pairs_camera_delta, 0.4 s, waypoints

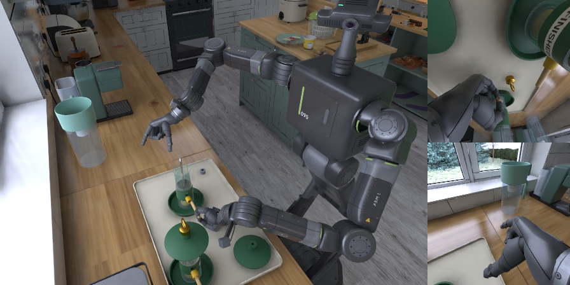R -219 13 1142, -18 98 8, -93 -20 30, 71, tips 15 -11 123, 15 105 124, 6 44 74, -10 41 66, -21 39 60. L -59 235 983, -86 -22 47, -19 -72 -67, 0, tips 18 -34 106, 19 -55 108, 7 -44 64, -10 -41 58, -21 -41 53. Base. Camera 860, -3 -78 -62

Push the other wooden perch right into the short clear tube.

R: position x=+11 y=+6 z=+0 rotation rx=+0.1 ry=-3.3 rz=-2.7 grip=-18 thumb thumb_x=+0 thumb_y=+14 thumb_z=+1 index index_x=-1 index_y=-16 index_z=+0 middle middle_x=+0 middle_y=+0 middle_z=+0 ring ring_x=+0 ring_y=+0 ring_z=+0 little little_x=+0 little_y=+0 little_z=+0 | L: position x=+0 y=+0 z=+0 grip=-1 thumb thumb_x=+0 thumb_y=-3 thumb_z=-1 index index_x=+1 index_y=+4 index_z=-2 middle middle_x=+0 middle_y=+0 middle_z=+0 ring ring_x=+1 ring_y=+0 ring_z=+0 little little_x=+1 little_y=+1 little_z=+1 | base forward=+0 left=+0 turn_left=+0.0
